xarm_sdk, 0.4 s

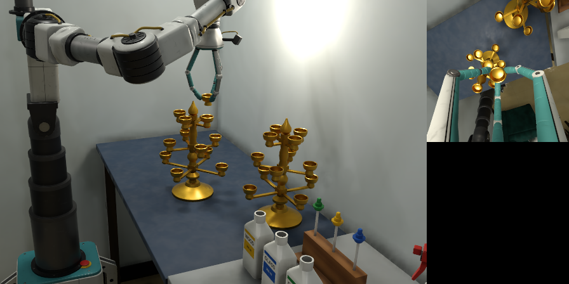R 469 -322 349, 0 0 -100, -78 -63 0, 32, tips 0 -23 198, 19 12 199, -19 11 199. Base. Camera -6 -1597 719, 34 87 -35, 93 -35 2
arm.set_servo_cartesian([469.0, -321.9, 349.5, -180.0, 0.0, -51.0])
arm.set_gripper_position(156)
arm.move_thumb(0.0, -23.4, 198.4)
arm.move_index(18.7, 11.7, 198.6)
arm.move_middle(-19.3, 10.7, 198.6)
base.move(0.0, 0.0, 0.0)

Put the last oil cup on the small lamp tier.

arm.set_servo_cartesian([485.6, -221.5, 309.8, -179.9, 0.0, -49.7])
arm.set_gripper_position(85)
arm.move_thumb(0.0, -15.2, 196.2)
arm.move_index(7.7, 4.7, 194.6)
arm.move_middle(-6.2, 3.7, 194.3)
base.move(0.1, -0.1, 0.0)
